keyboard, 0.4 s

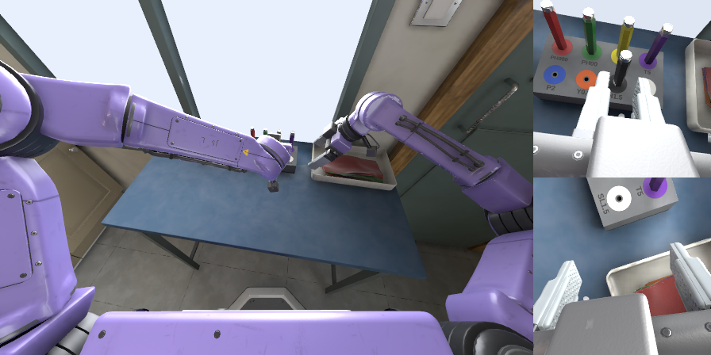R 163 409 420, -44 87 23, 32 -9 94, 93. L 28 384 421, 13 58 80, 99 1 -17, 26. Base. Head 0 52. Camera 518, 0 79 62, 100 0 0

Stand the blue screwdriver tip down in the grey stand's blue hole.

L> a21 r3 s9 i2 e7 j10
